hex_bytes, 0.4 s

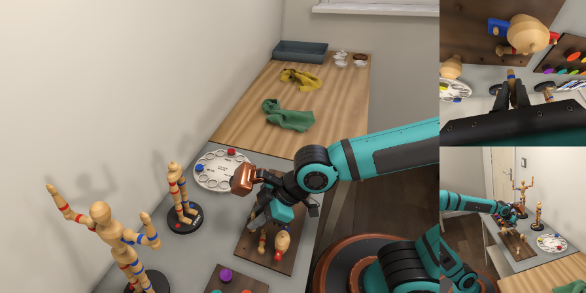R 47 592 412, -58 81 -1, 1 0 -100, 15. Camera 679, -4 63 78, 100 7 0

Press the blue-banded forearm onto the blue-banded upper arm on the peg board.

A034665DD9957EEA1BFFF
